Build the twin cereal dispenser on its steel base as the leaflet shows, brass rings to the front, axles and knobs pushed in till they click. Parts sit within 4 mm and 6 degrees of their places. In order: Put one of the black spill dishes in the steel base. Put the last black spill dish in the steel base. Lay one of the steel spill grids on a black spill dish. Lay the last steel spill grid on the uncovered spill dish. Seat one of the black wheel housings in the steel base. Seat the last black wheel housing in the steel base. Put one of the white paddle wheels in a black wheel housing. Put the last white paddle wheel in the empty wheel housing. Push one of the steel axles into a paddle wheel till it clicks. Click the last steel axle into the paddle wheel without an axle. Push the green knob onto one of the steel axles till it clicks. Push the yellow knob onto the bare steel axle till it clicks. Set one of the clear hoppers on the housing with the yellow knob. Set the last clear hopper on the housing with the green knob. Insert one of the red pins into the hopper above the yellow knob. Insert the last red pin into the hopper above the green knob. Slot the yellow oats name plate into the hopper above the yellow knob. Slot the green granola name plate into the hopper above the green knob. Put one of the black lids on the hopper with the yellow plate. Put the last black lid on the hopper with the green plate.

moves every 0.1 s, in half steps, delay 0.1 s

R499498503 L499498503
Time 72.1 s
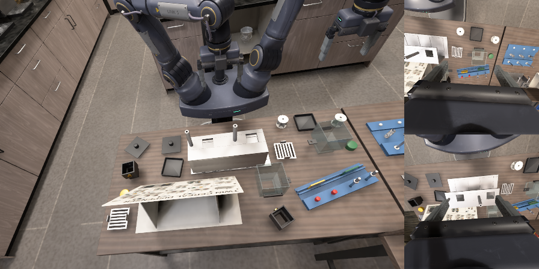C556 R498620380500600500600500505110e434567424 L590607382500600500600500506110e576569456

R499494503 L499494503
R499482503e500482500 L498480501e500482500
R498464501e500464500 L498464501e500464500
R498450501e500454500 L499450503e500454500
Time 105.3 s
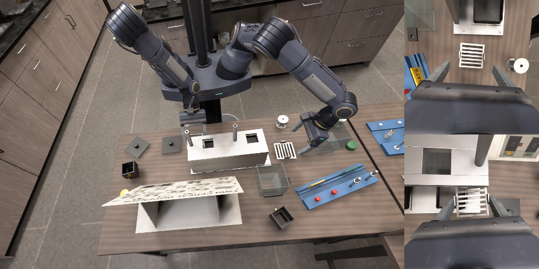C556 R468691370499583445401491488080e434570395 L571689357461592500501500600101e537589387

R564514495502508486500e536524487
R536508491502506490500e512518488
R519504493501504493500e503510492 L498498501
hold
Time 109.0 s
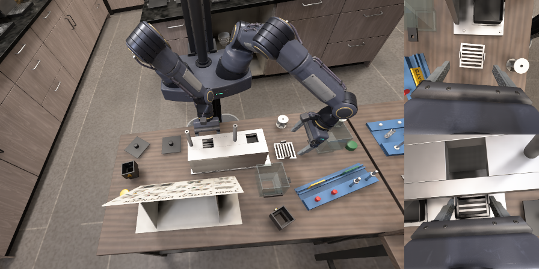C556 R480700365503584445400500494080e445581388 L571689357461592500501500600101e537589387

R497464504
R499478503
hold
hold
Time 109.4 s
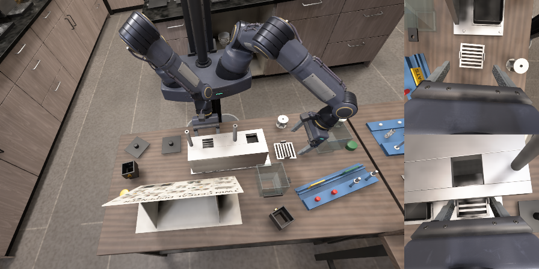C556 R480694365503584446400501495080e442576392 L571688357461592500501500600101e537589387

R499498503
hold
R498500501495500503500
R497500499488500508500
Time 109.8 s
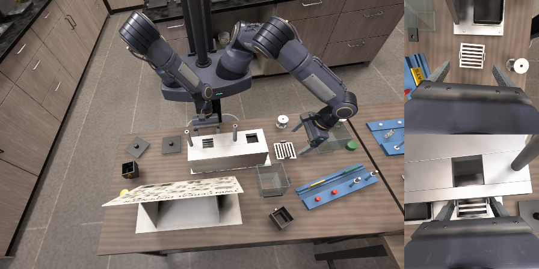C556 R480694365503583445400500495080e442576392 L571688357461592500501500600101e537589387

R498500501487500509500
R498500501490500507500
R498506501495500503500
R499512503
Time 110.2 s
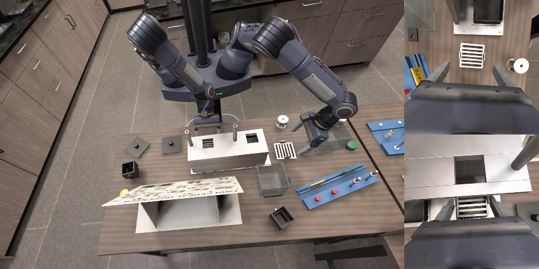C556 R480695365499579439400494495080e447578391 L571688357461592500501500600101e537589387

R501510506
R505504511
R505506511504500496500
R500512504511500490500
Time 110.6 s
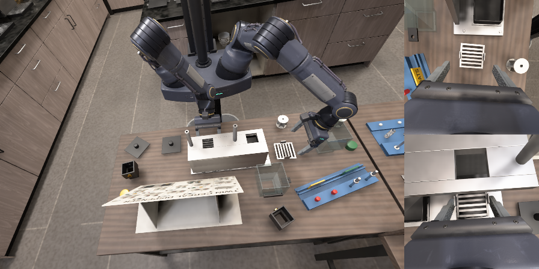C556 R481696366499579439400495495080e449580390 L571689357461592500501500600101e537589387

R494516496511500490500
R494518496
R495516498
R497512499
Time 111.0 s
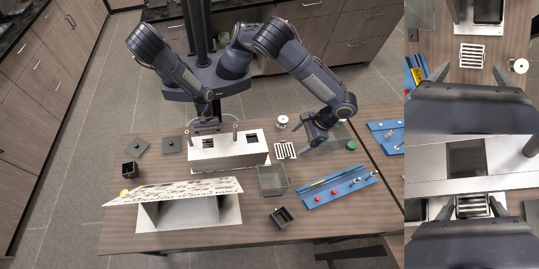C556 R480700365503583444400500495080e445581388 L571688357461592500501500600101e537589387

hold
hold
R498502501501500502514 L492520502500498500500e494516492
R499500503 L486540503e491526487
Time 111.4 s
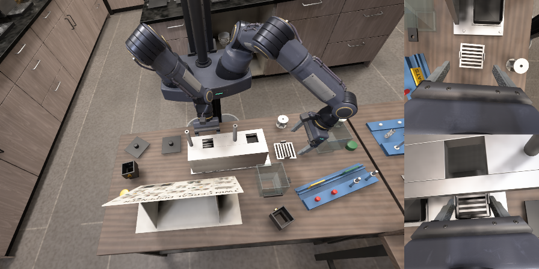C556 R480700365504583444400501495080e444582387 L570690357461592500501500600101e537590387

L479552503
L479550503
L482544504
R496496502 L484536503
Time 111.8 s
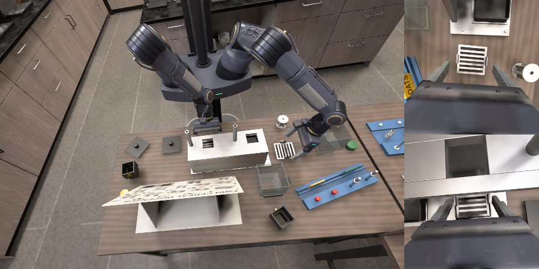C556 R480701365503583444400500495094e445582387 L566701357461592500500500600101e536596384

L487526502
L489518501500500500460
L494508501500500500460
L496502502500500500460
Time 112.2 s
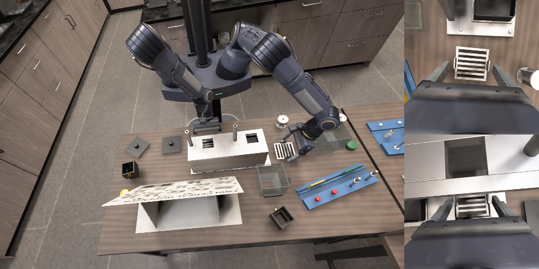C556 R480700365503583444400500495094e445582388 L564705357461592500500500600091e536598383

L498500501499500498460
L498500501499500498490
L498500501500500500490
L498500501500500500490
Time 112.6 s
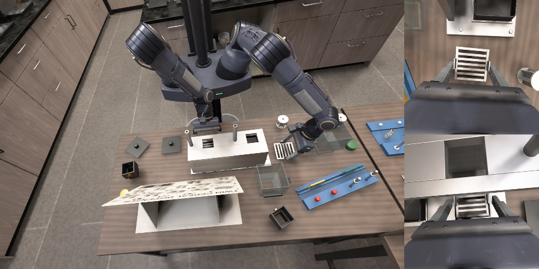C556 R480700365503583444400500495094e445582388 L564705357461592500500500600080e535598383

hold
hold
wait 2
R499476516 L494478505501492497500
R491456531499498498500 L487456511502480495500e469464513
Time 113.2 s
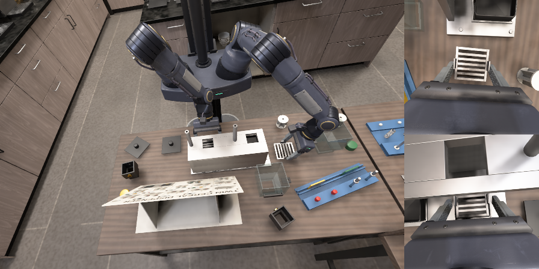C556 R480700365503583444400500495094e445582388 L564705357461592500500500600080e536598383

R458452532503492492500 L476444523505456493500e449448523
R420466519507486488497 L464452531509436491500e436446529
R393478504511482486500 L452460533508426489500e426444536
R381484494514480484500 L443466533505422491500e418446543
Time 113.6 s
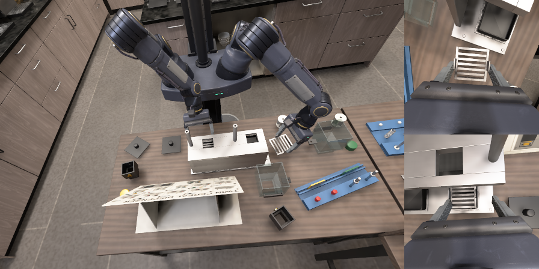C556 R470692370512584447401506488094e432573393 L559695362468594492465496594080e526588388

R379488486516482488500 L435472530502424495500e416454546
R376488479518484491500 L428478526500422496500e410460553
R380484470520486495495 L427488523496424496500e408470557
R380484465522488500493 L428498522494426496500e408480559
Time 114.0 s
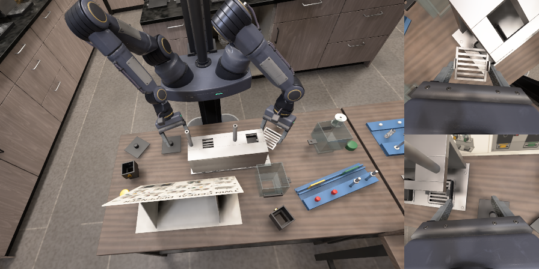C556 R444689366525588460404517477086e402567405 L545690367481596478420498560080e509578398

R384482459523492506500 L429508519490428498500e413492554
R387480456526494512500e542484499 L432516516489430501500e417502552
R388480448527498518500 L442518513490442503500e427510543
R388482446526500521500 L455514509492458502500
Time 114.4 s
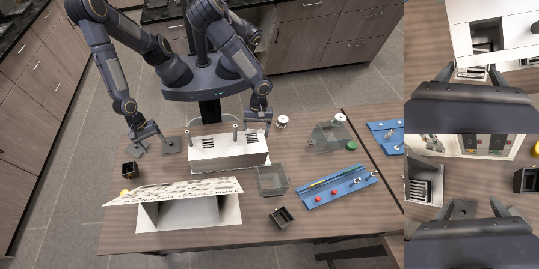C556 R417685356521596479405515474084e405562410 L529693371498593464400501509080e487576411

R393480441525500523500 L471510505493472504500
R398482443523502524497 L482506504495484503500
R418486451519502520500 L493502504498492501500
R438488461514502515500
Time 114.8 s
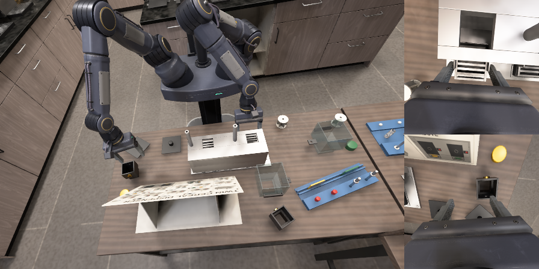C556 R397682345507600494403505477084e410566403 L525694371502592461400500495080e481578414

R461492475510502511500
R477494485
R490498494502500504500
hold
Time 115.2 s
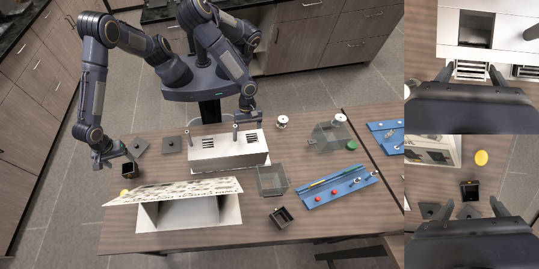C556 R389680340501600500403501478081e412572396 L524694372503592461400500494080e481578415

hold
hold
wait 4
R505496502 L503500501
hold
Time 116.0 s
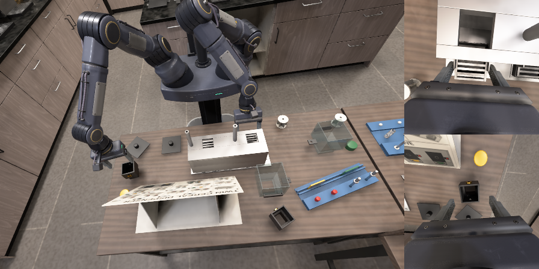C556 R389681340500600500403500477081e412572396 L524694372503592461400500494080e481578415

R504498503
hold
hold
L501500493494500505500
L501500484488500508500
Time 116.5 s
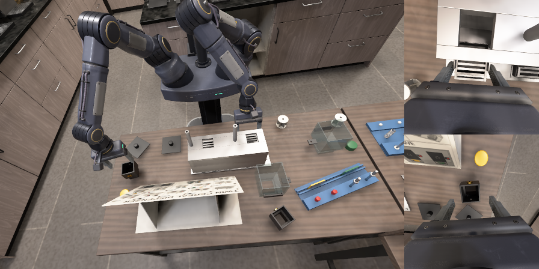C556 R390680340500600500403500477081e412571396 L525695371502592461400500494080e481578414

L503500483488500508500
L503500487492502506500
L502506495
L503512501
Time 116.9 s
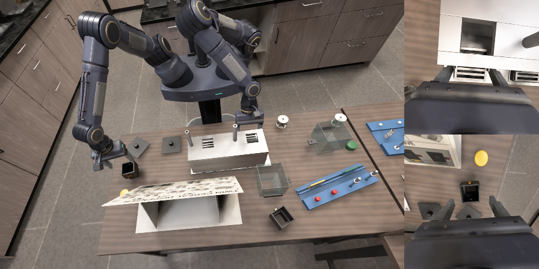C556 R390680340500600500403500477081e412571396 L525695368498589455400495495080e481581412

L506510508
L508504512
L506506508506500495500
L501512502513500489500
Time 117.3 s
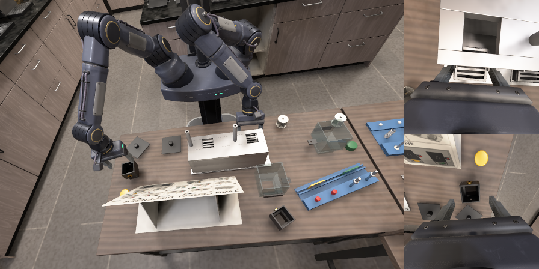C556 R390680340500600500403500477081e412571396 L525697369497589455400494495080e480584410

L498516496
L496518497504500496500
L499516498
L500510500
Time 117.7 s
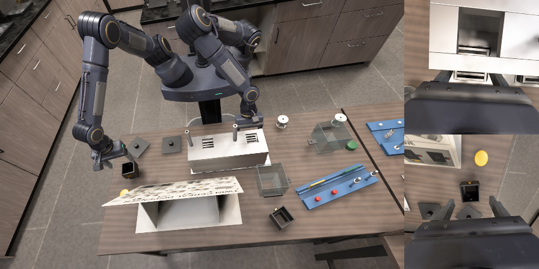C556 R390680340500600500403500477081e412571396 L525700368502592460400500495080e480584409

L501504502
hold
hold
L501500502500500500514
hold
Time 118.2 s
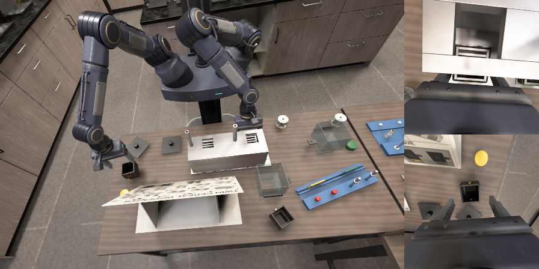C556 R390680340500600500403500477081e412571396 L525701368502592461400500495080e479586409

L504498503
L504498503
hold
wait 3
L500474513
